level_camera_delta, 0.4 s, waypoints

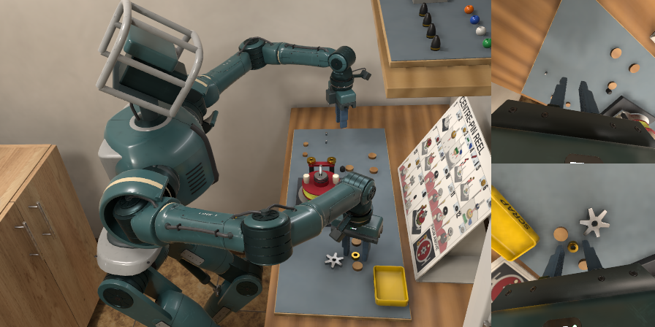R 167 948 848, 0 100 0, -89 0 46, 35. L 202 872 1318, -1 100 -1, 21 -1 -98, 24. Base. Camera 976, -7 60 79, 99 11 0

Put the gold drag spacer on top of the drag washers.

R500502500500501500475 B500500500
